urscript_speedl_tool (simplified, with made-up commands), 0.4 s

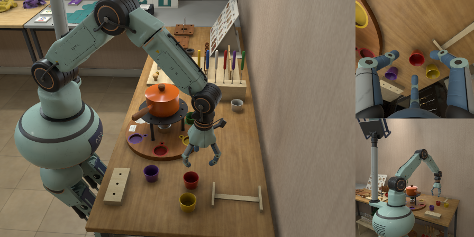R 49 770 759, -8 100 2, 12 3 -99, 74, tips 0 -45 146, 39 22 146, -39 23 146. Base. Camera 882, -2 62 79, 100 3 0

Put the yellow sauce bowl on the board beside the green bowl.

speedl(in_tool([-0.094, 0.204, 0.036, 0.04, -0.03, -0.08]), a=5)
rq_move(118)
set_thumb([0.000, 0.000, 0.000])
set_index([0.000, 0.000, 0.000])
set_middle([0.000, 0.000, 0.000])
set_base([0.000, 0.000, 0.000])
